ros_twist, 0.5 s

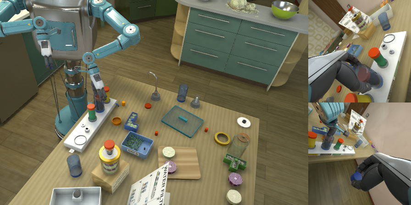R 376 12 279, 0 0 -100, 96 28 0, 22, tips 15 25 124, 21 63 125, 4 62 125. L 473 290 153, 0 -1 -100, -75 -66 1, 64, tips 16 -7 124, 21 -87 126, 4 -86 125. Base. Camera 1531 534 1146, -72 6 -69, -1 100 9

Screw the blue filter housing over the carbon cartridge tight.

right_twist: {linear: {x: 0.000, y: 0.000, z: 0.000}, angular: {x: 0.00, y: 0.00, z: 0.00}}
right_gripper: {position: 0.007}
right_thumb: {thumb_x: 0.000, thumb_y: 0.000, thumb_z: 0.000}
right_index: {index_x: 0.000, index_y: 0.000, index_z: 0.000}
right_middle: {middle_x: 0.000, middle_y: 0.000, middle_z: 0.000}
left_twist: {linear: {x: 0.000, y: 0.000, z: 0.001}, angular: {x: 0.02, y: -0.01, z: 0.67}}
left_gripper: {position: 0.064}
left_thumb: {thumb_x: 0.000, thumb_y: 0.000, thumb_z: 0.000}
left_index: {index_x: 0.000, index_y: 0.000, index_z: 0.000}
left_middle: {middle_x: 0.000, middle_y: 0.000, middle_z: 0.000}
cmd_vel: {linear: {x: 0.000, y: 0.000}, angular: {z: 0.000}}
